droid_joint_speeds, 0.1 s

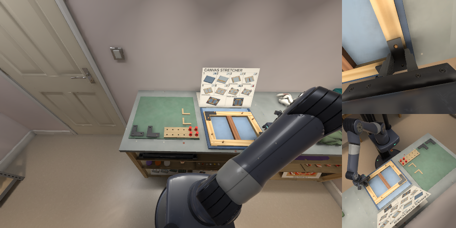R joints 52 50 71 0 59 -53, 387 -424 53, 1 0 -100, 0 -100 0, 29. Torso joints 519. Base. Camera 19 154 682, 65 2 -76, 2 -100 0

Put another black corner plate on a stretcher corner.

[0.01, 0.05, -0.02, 0.00, -0.03, -0.01, 0.99, 0.000, 0.000, 0.000, 0.00]
